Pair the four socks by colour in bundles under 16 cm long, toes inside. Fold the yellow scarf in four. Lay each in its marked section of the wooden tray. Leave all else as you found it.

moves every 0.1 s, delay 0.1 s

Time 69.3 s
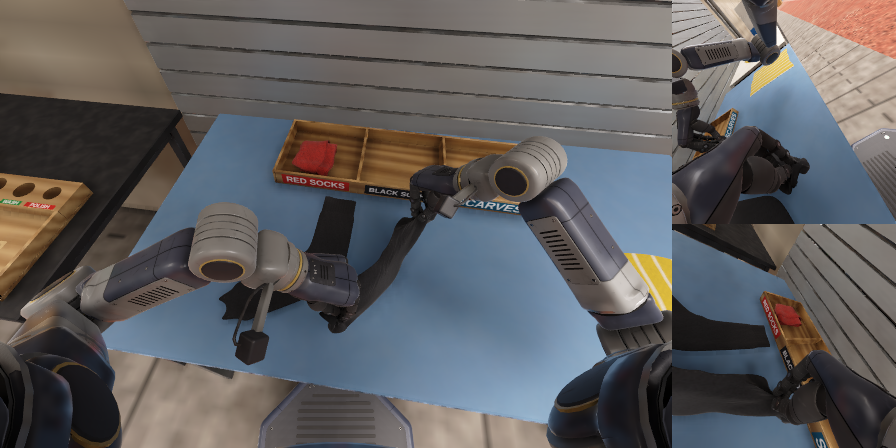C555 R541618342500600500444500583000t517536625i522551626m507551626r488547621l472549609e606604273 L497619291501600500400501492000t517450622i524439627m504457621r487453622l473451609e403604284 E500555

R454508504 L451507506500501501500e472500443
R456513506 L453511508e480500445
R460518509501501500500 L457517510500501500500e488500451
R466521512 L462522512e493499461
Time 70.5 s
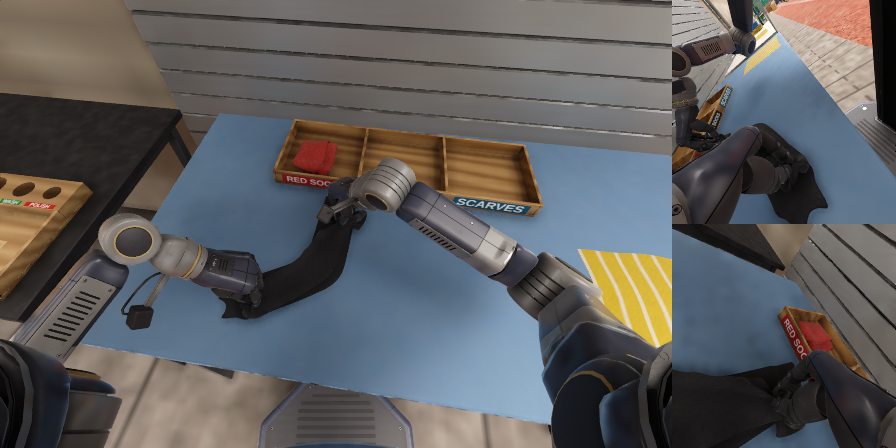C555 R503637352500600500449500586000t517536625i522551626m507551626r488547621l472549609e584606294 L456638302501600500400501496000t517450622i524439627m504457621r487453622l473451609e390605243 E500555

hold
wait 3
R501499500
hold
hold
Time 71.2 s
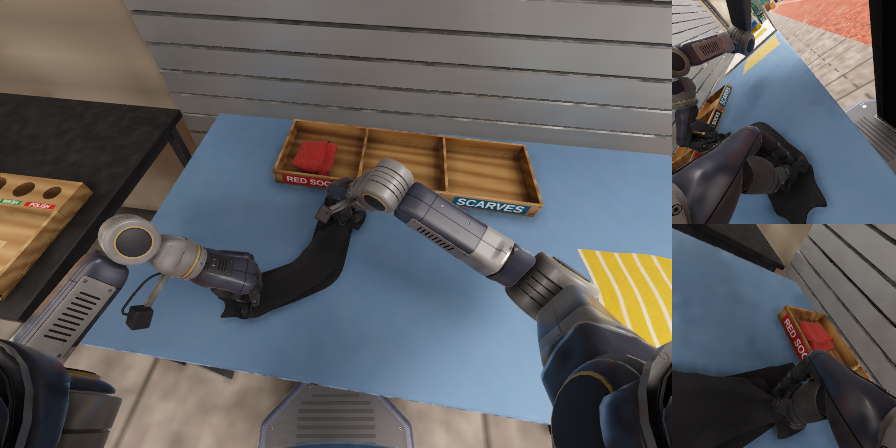C555 R503638353500600500449500586000t517536625i522551626m507551626r488547621l472549609e584607294 L456638303500600500400500496000t517450622i524439627m504457621r487453622l473451609e390605243 E500555

hold
Rt503534483i497482491m498491494r499502501l500502500 Lt502478487i496523490m500498500r500498500l499498501
Rt500516493i499497498m498502498r499511501l498510501 Lt500497496i497510495m500492501r500493500l498492501
Rt499493499i499515500m498516499r499521501l499522501 Lt499519502i498495498m499480504r499482500l499481501
Rt499484500i499519501m499522501r500522500l500523500 Lt499526503i498490498m499477504r500481500l500479500
Rt499480501i499518500m499519500l502516499 Lt499531504i498489499m500477505l501485499
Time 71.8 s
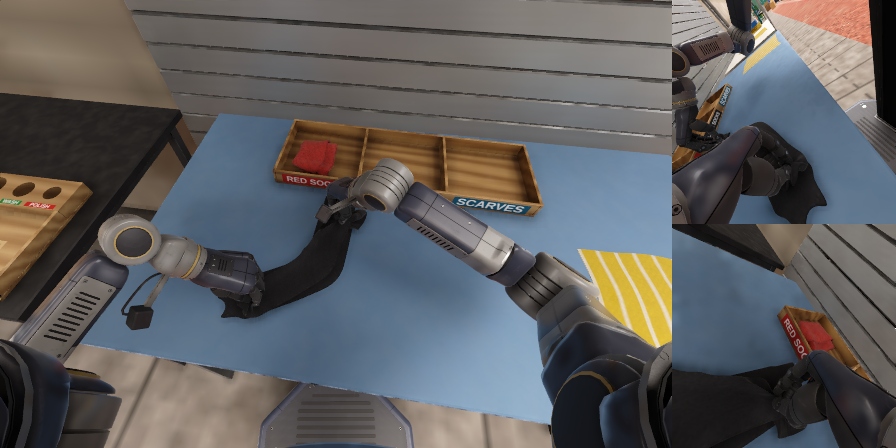C555 R503638353500600500449500586001t516539624i522554626m505555625r487556622l470558610e584607294 L456638303500600500400500496000t516451621i522437626m504453620r487446622l471444610e390605243 E500555

Rt499487500i500512499m499509500r501508499 Lt499519501i499492499m500485501r501491500l501493499
Rt500496500i500504499m500501499 Lt500507500i500498500m500493501r500494500l501495499
hold
Rt500501500
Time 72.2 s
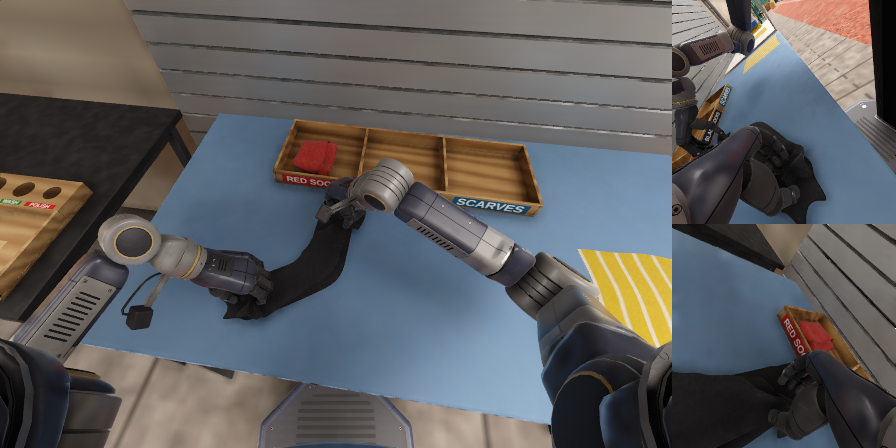C555 R503638353500600500449500586037t515521624i521572625m504573625r487572622l472574609e584607294 L456638303500600500400500496037t515480624i520427625m504429625r488430622l472428609e390605243 E500555

hold
R502495499 L501497500
R503487499 L503491500
R507477499e506489507 L505484501
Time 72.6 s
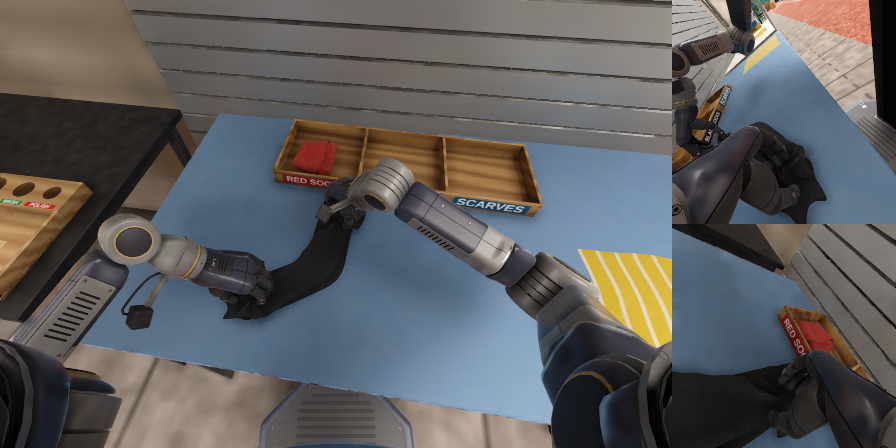C555 R503637353500600500449500586035t515522624i521572626m504572625r488573621l472574609e584606295 L456638303500600500400500496036t515479624i521428625m504428625r487428622l472425609e390605243 E500555

R512468499e509485508 L507479502500499500500
R520464499t500494500i500506500m500506500r500506500l500507500e512485505 L511477505500495500500t500508500i500492500m500491500r500491500l500492500
R527465499e516486500 L518477508500489500500t500511500i500489500m500488500r500488500l501492500
R533471499t500494500e520489494 L524483510500485500500m500490500
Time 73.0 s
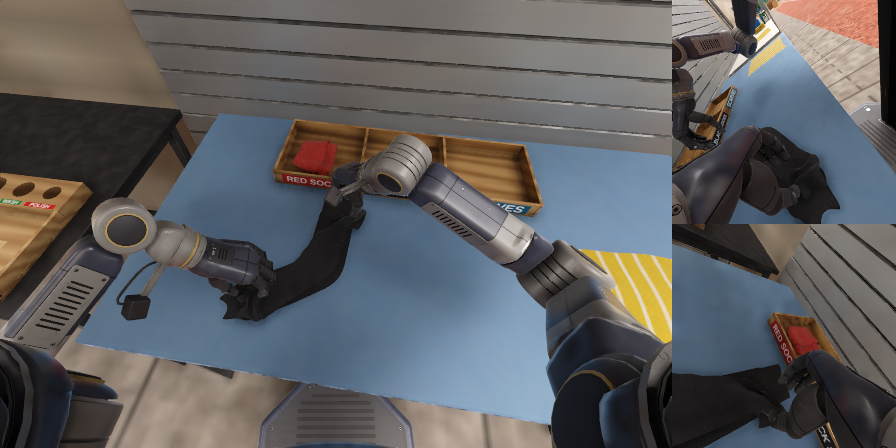C555 R508624353500600501449499586037t515521624i521573626m504573625r488574621l472575609e588601297 L459629304500600500400500493038t515480624i521427625m504427626r487427622l472424609e388603249 E500555

R539479499e522493488 L528491512500483500500l500496500
R543486499 L530498514500483500500l500497500
R545492499 L530504514500483500500l499497500
R545496499 L528508512500482500500
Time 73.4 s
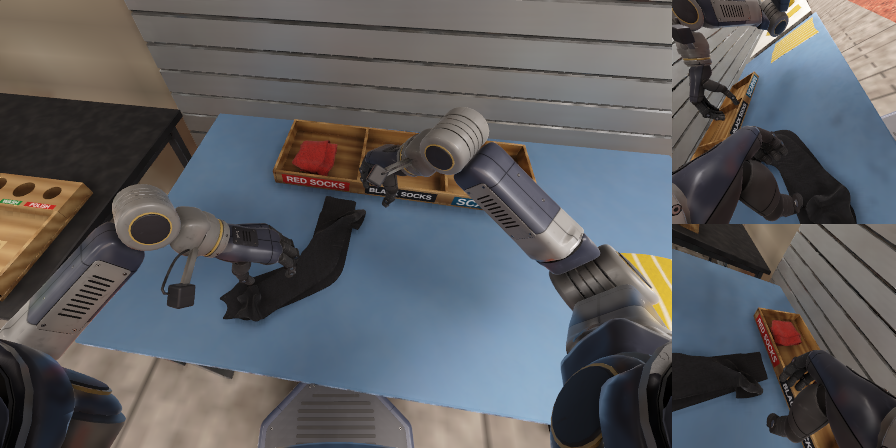C555 R524615353500600501449499586048t515515624i521578626m504578625r488578621l472581609e597598292 L470625310500600500405500469058t515489624i521417625m504417626r487416622l473416609e391604260 E500555

R544497499 L525509511500482500500l500499500
R540497499e516499480 L521509509501482499500
R535498499e514497483 L517510507501482499500
R528498499 L513509505501484500500
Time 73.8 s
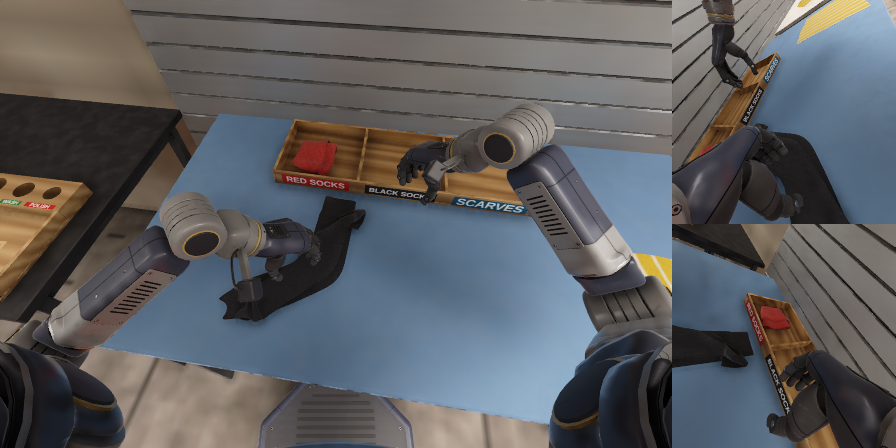C555 R543613353500600501449499586048t515515624i521578626m504578625r488578621l472581609e605599281 L481629316500600499417500445058t515490624i521417625m504417626r487416622l472414609e397609268 E500555

R521498499 L509508504500487500500
R513499499 L505506502500491500500
L502503500
hold
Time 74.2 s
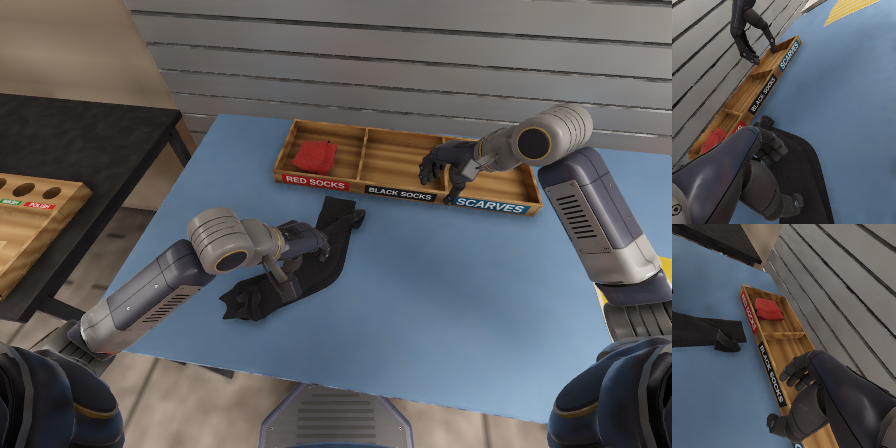C555 R553613353500600501449499586048t515515624i521578626m504578625r488578621l472581609e608599276 L486632318500600499429500429058t515490624i521417625m504417626r487416622l473414609e403614269 E500555

R499499499
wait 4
R499499499
hold
hold
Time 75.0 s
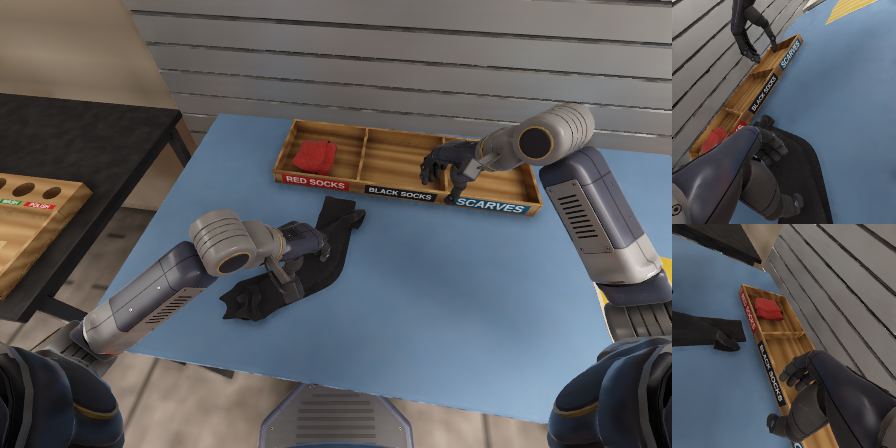C555 R553612353500600500449500586048t515515624i521578626m504578625r488578621l472581609e608599276 L486633318500600500430500429058t515490624i521417625m504417626r487416622l473414609e403614269 E500555

hold
L500506500
L499513500500499500500
L499515499
L499514499501499500500
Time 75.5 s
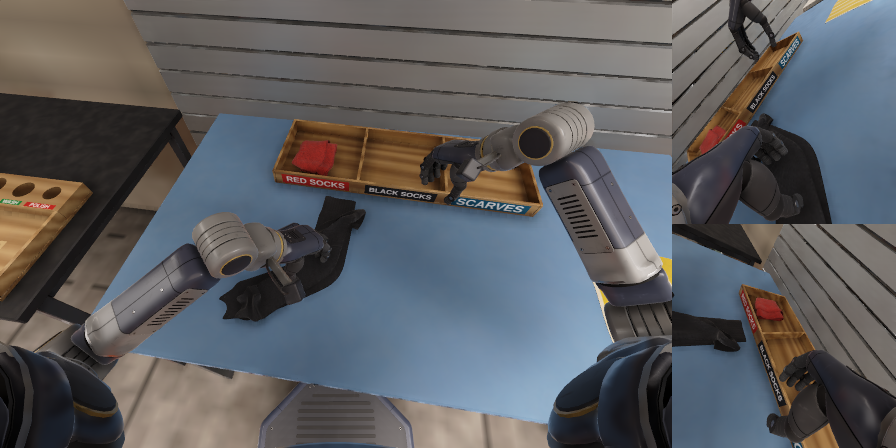C555 R553612353500600500449500586048t515515624i521578626m504578625r488578621l472581609e608599276 L486635318500600499430500429058t515490624i521417625m504417626r487416622l473414609e403615267 E500555

L499511500
L500507500500499500500
L500504499
hold
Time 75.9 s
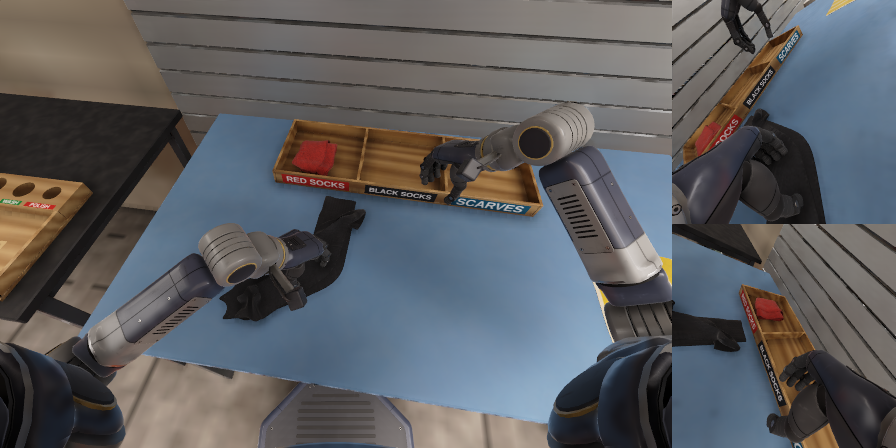C555 R553612353500600501449500586048t515515624i521578626m504578625r488578621l472581609e608599276 L486640318500600500431500428058t515490624i521417625m504417625r487416622l473414609e404616264 E500555

hold
hold
L499503499
L499505499t500495500i500504500m500504500r500504500l500505500
Li500505500m500505500r500505500
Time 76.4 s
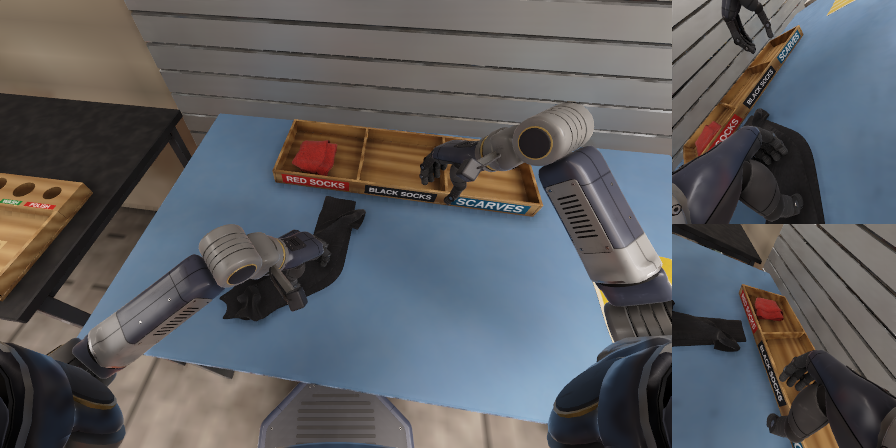C555 R553613353500600500449500586048t515515624i521578626m504578625r488578621l472581609e608599277 L486640318501600501431501428058t515490624i521417625m504417625r487416622l473414609e403616263 E500555

Li500505500l500505500
Lt500495500i500505500m500505500r500505500l500505500
Lt500495500i500505500m500505500r500505500l500505500
Li500505500r500506500l500505500
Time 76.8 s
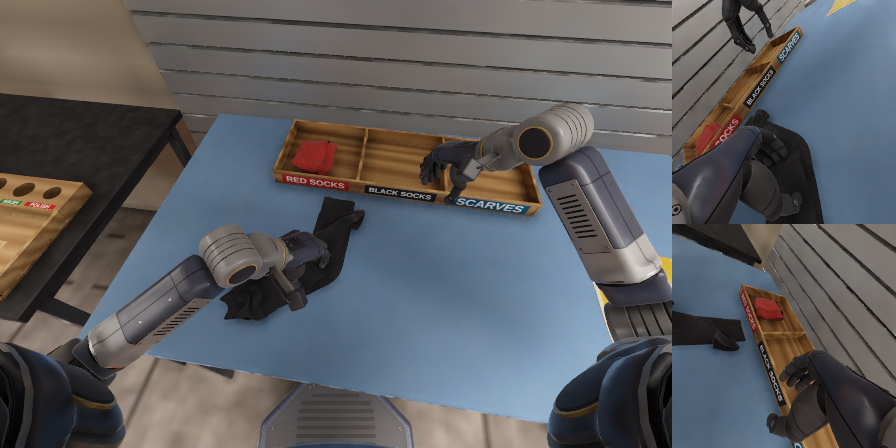C555 R553613353500600501449500586048t515515624i521578626m504578625r488578621l472581609e608599277 L486640318501600501431501427050t515487624i521421625m504422625r487422622l473421609e403616263 E500555

Lt500495500i500505500m500504500r500506500l500505500
Lt501495500i500505500m500504500r500506500l500505500
Lm500504500r500506500l500505500
Lt501495500i500504500m500504500r500506500l500505500
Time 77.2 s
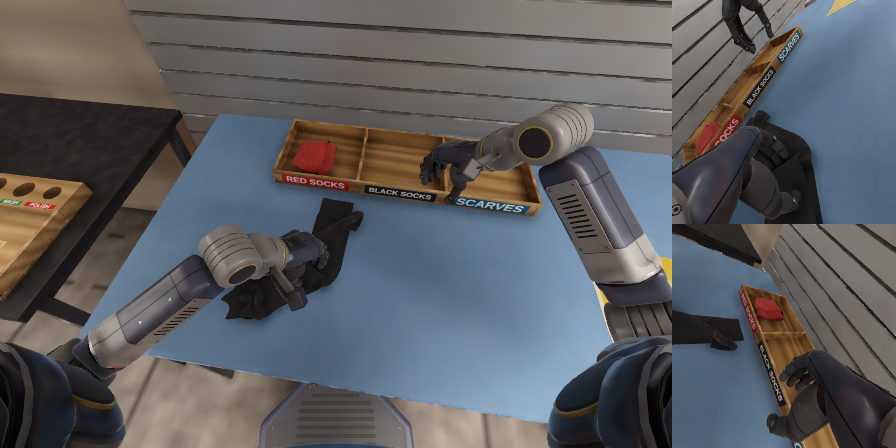C555 R553613353500600501449499586048t515515624i521578626m504578625r488578621l472581609e608599277 L486640318501600500431501427043t514484624i521426625m504427625r487429622l472427609e403616263 E500555

Lt500495500i500504500m500504500r500506500l500505500
Lt500495500i500504500m500504500r500506500l500505500
Lt500494500i500504500m500504501r500506500l500505500
Lt501494500i500504500m500504501r500506500l500505500
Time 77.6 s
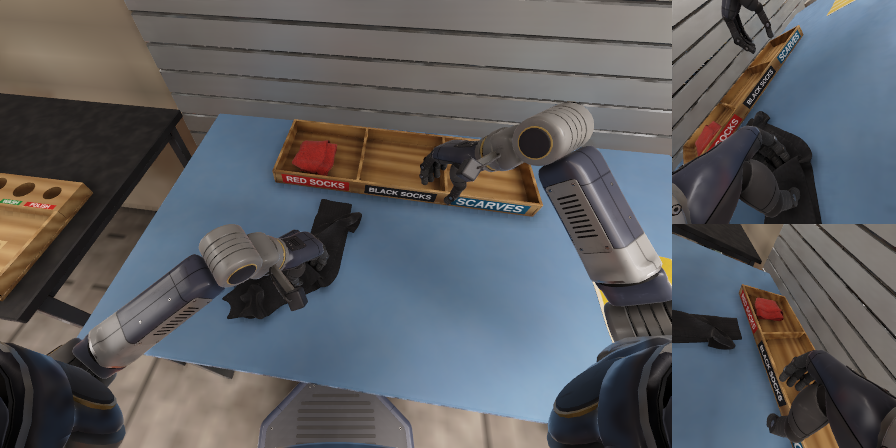C555 R553612353500600501449499586048t515515624i521578626m504578625r488578621l472581609e608599277 L486640318501600500431501427036t514481624i521430625m504432625r487436622l472433609e403616263 E500555

Lt501494500i500504500m500504500r500506499l500505500
Lt501494500i500504500m500505500r500506499l500505500
Lt501494500i500504500m500505500r500506500l500505500
Lt500494500r500505500l500505500
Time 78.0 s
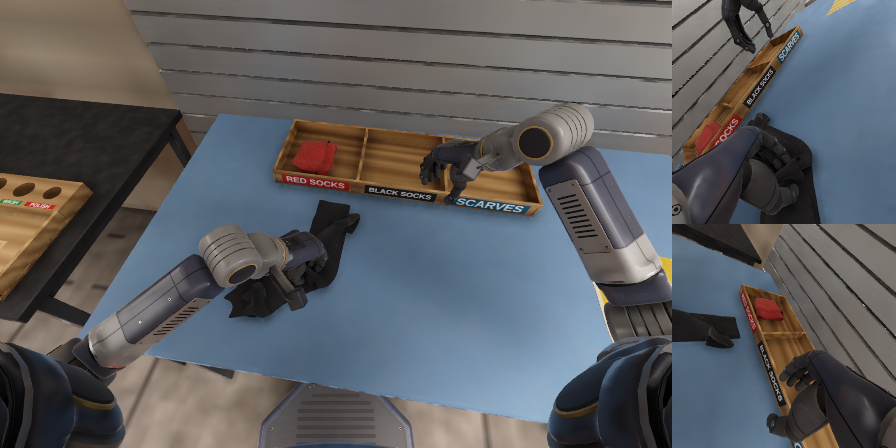C555 R553612353500600501449499586048t515515624i521578626m504578625r488578621l472581609e608599277 L486640318500600500431501427026t515477625i521435625m504437625r487443621l472440609e404616263 E500555

Lt500493500i500504501m500504501r500505500l500505500
Lt500493500m500504501r500506500l500505500
Lt501492499i500504500m500505500r500506500l500505500
Lt501492500i500506500m500506500l501505500
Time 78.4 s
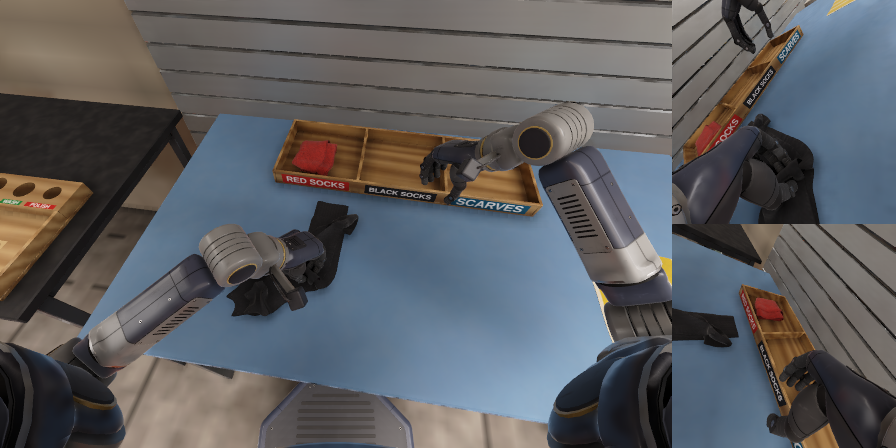C555 R553612353500600501449499586048t515515624i521578626m504578625r488578621l472581609e608599277 L486640318500600500431501427016t514471625i521439626m504442626r487449622l472446609e403616264 E500555

Lt500492500i500506500m500506500l501505500
L499505499i500505500m500505500
Lt500498499i501507500m500506500
Li501507499m500506499
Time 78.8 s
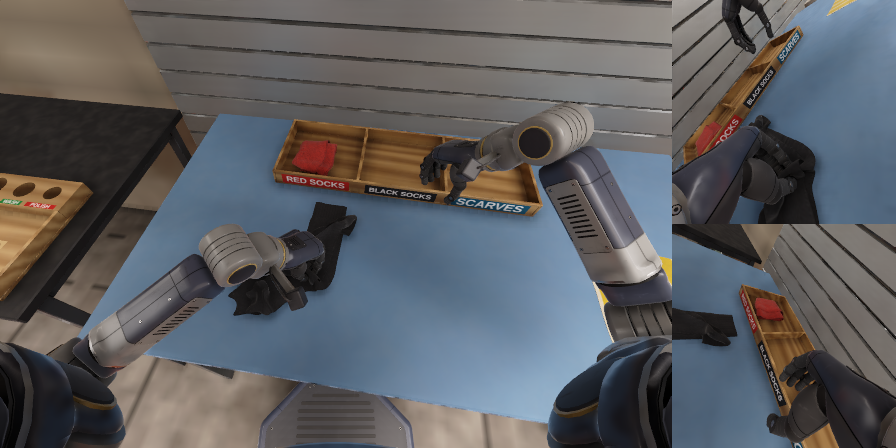C555 R553612353500600501449499586048t515515624i521578626m504578625r488578621l472581609e608599277 L486640319500600500431501427008t515468626i521444626m504447626r487452622l473451609e404616264 E500555

Li500507498m500507499
Lt501487497m501503498
Lt502473492i499510496m501505497
Lt504461484i498516492m501507495
Lt505460482i498519491m501510495
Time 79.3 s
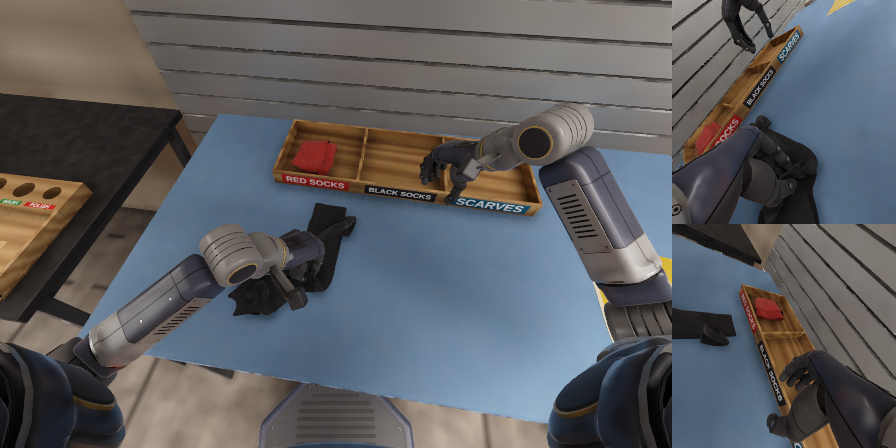C555 R553612353500600501449499586048t515515624i521578626m504578625r488578621l472581609e608599277 L486640319500600500431500427004t515468625i521448626m504450625r487452622l473451609e404616264 E500555

Lt505461481
L499504499
L499495499m501511494
L499484500i498520490r501501499
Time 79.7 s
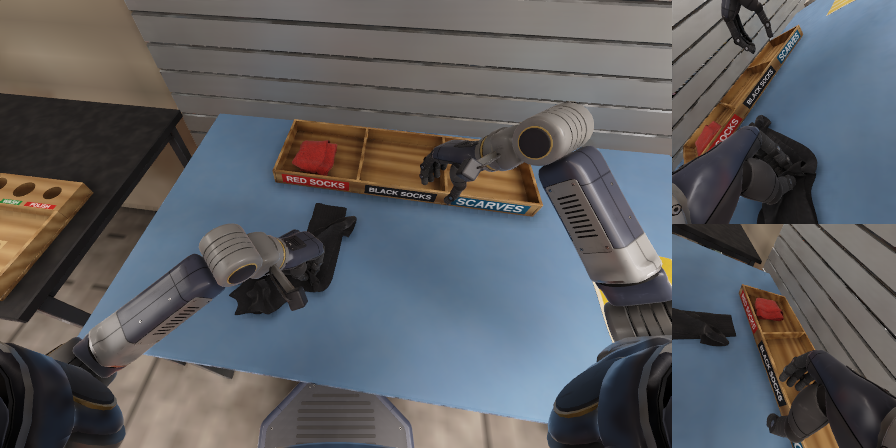C555 R553612353500600501449499586048t515515624i521578626m504578625r488578621l472581609e608599277 L486640318500600500431500427002t515465625i521448626m504448626r487452622l473451609e404616264 E500555

L500468500e500491522
L500455499501500499500m500512494e499486531
L500450498503499497500e499485529
L500449498505499495500e499485525
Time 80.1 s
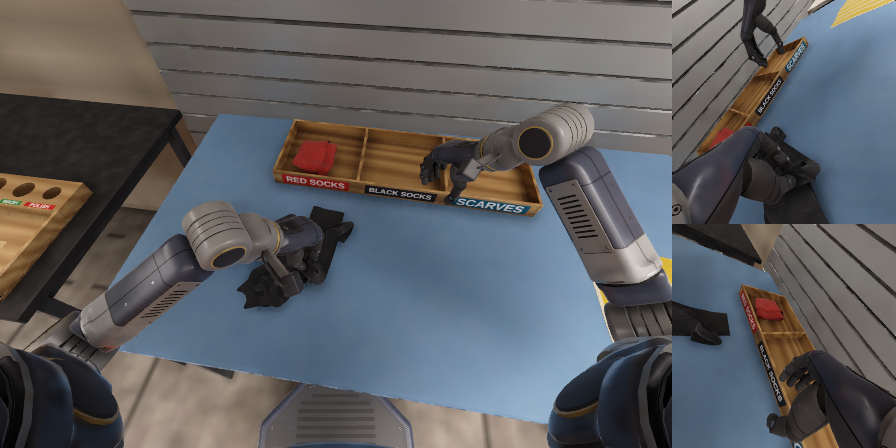C555 R553612353500600500449500586048t515515624i521578626m504578625r488578621l472581609e608599276 L486625318501600501431502427002t515465625i521448626m504448626r487452622l473451609e404613272 E500555

L501448501507499494500e499483525
L503449503507499494500t505462482e501480528
L505450507507499494500i498521490e502477530
L507452510507499494500t505462481e504475531
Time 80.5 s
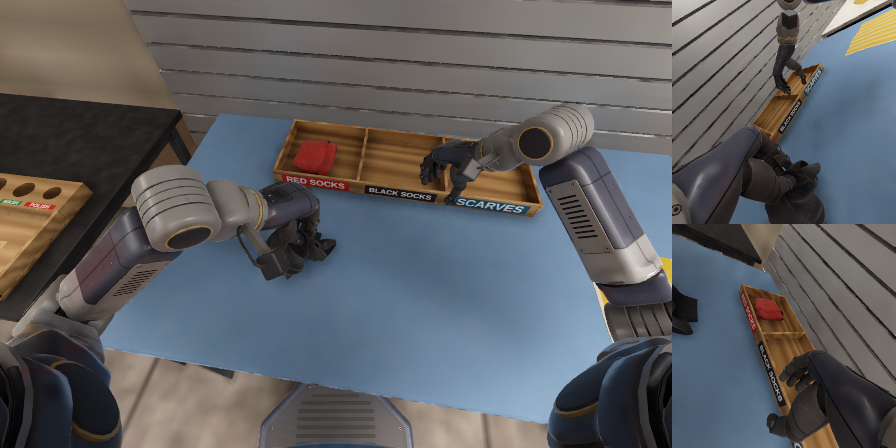C555 R553613353500600501449500586048t515515624i521578626m504578625r488578621l472581609e608599276 L487602320510599511433515427002t515465625i521448626m502448626r487452622l473451609e403605284 E500555

L509453513507499493500e506474529
L511455513507499493500e507475526
L509463511507499494500e507480519
L507472509506499495500e504486512
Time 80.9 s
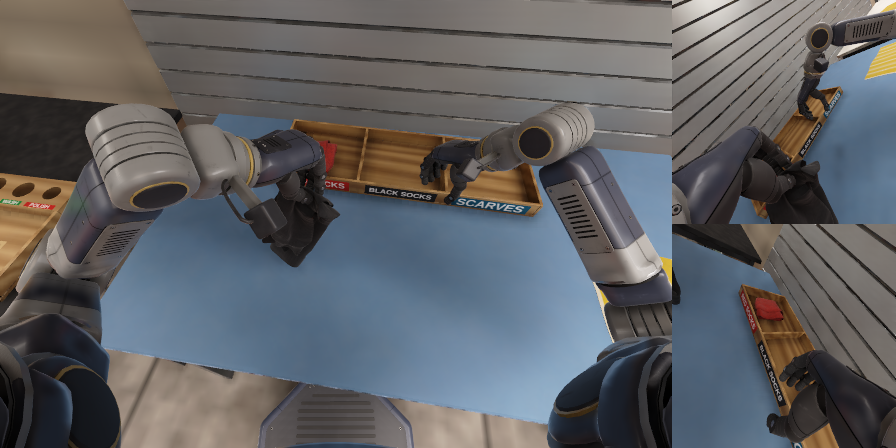C555 R553613353500600500449500586048t515515624i521578626m504578625r488578621l472581609e608599276 L492582326519596522436529428002t515464625i521447626m502448626r487452622l473451609e406593297 E500555

L503484505e503493506
Li498522490e502499502
hold
hold
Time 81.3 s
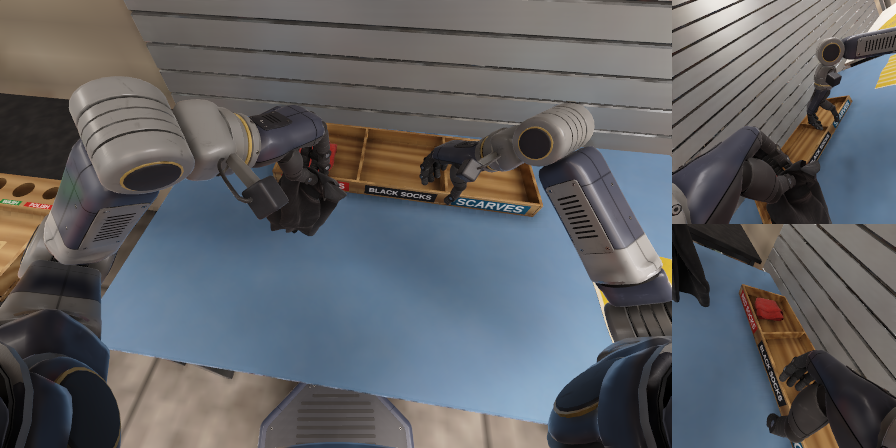C555 R553612353500600500449500586048t515515624i521578626m504578625r488578621l472581609e608599276 L493576328522594525438534429002t515464625i521447626m502448626r487452622l473451609e407589301 E500555

Lm503513493
Lt505462481
hold
hold
